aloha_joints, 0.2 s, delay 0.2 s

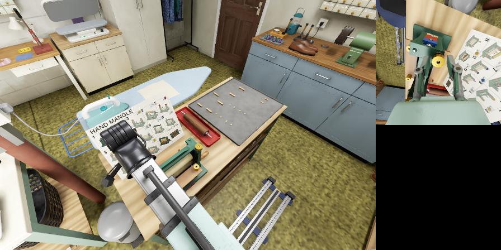R joints -94 107 46 46 0 -107 -107, 17 526 218, 0 0 -100, -35 94 0, 39. Torso joints 642. Base. Head 50 50. Camera 4 229 778, 41 49 -77, 77 -64 0
[-1.633, 1.871, 0.046, 0.046, 0.002, -1.873, -1.871, 0.41, 0.642, 0.000, 0.000, 0.000, 0.874, 0.874]

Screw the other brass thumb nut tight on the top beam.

[-1.634, 1.871, 0.046, 0.046, 0.000, -1.874, -2.897, 0.41, 0.642, 0.000, 0.000, 0.000, 0.874, 0.874]
